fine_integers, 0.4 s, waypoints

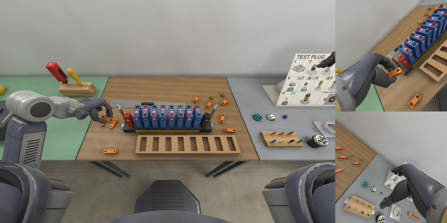R 450 -567 354, 0 -1 -100, 100 1 0, 96, tips 15 -12 123, 21 106 124, 4 106 125, -13 107 122, -28 104 102. L 389 255 182, -5 -13 -99, -95 31 0, 13, tips 15 -32 124, 24 -59 125, 6 -61 125, -10 -42 56, -22 -42 51. Base. Head 0 54. Camera 105 -1 627, 58 0 -81, 0 -100 0
45010,-56733,35432,22084,22260,-79,9600,1498,-1203,12307,2110,10565,12424,397,10634,12532,-1252,10669,12162,-2813,10436,10222,38938,25490,18157,17794,-24496,1165,1330,1488,-3171,12402,2432,-5930,12544,598,-6072,12525,-1038,-4210,5607,-2183,-4152,5139,0,0,0,-15,9490

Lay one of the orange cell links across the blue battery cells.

45020,-56713,35432,22081,22260,-81,9600,1492,-1200,12307,2112,10562,12425,393,10631,12533,-1256,10666,12164,-2816,10434,10224,42906,17835,20177,20594,-22136,1561,18,1604,-4563,11991,2264,-5264,12361,643,-5497,12312,-1059,-4236,5571,-2113,-4067,5213,0,0,1,-11,9488
